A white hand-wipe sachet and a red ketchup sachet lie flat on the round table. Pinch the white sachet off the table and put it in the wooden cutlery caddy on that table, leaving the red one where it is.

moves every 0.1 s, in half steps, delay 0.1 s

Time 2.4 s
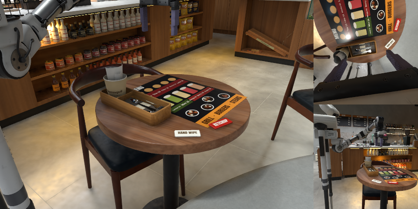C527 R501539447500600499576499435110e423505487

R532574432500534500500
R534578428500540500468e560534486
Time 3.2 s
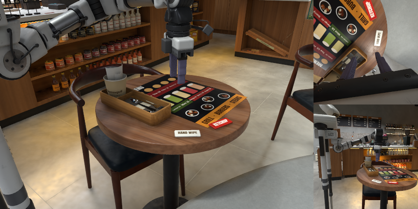C527 R514570419500600500527500404052e446519481

R528578440500538500500e550542468
R524572450500528500500e542536470
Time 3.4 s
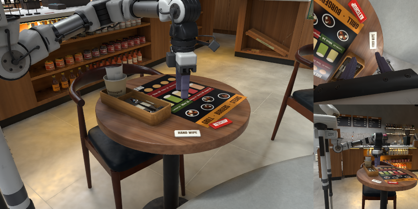C527 R517578413499600500511500401052e452524478

R518556464500518498500e530530478
R512540474500512498500
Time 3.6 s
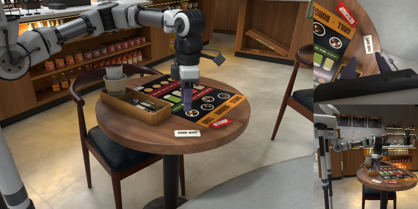C527 R520587407499600500501500400052e458529473

R508522486
hold
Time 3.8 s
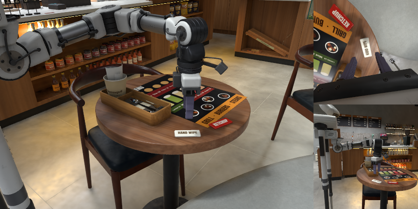C527 R520589405500600500499500400052e459531472

R500502500500500500500
hold
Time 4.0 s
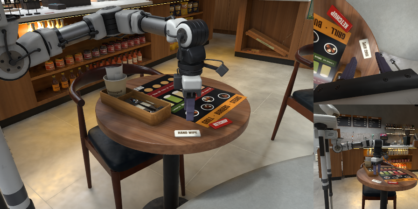C527 R521590405500600500499500400052e459531472

hold
R500512500
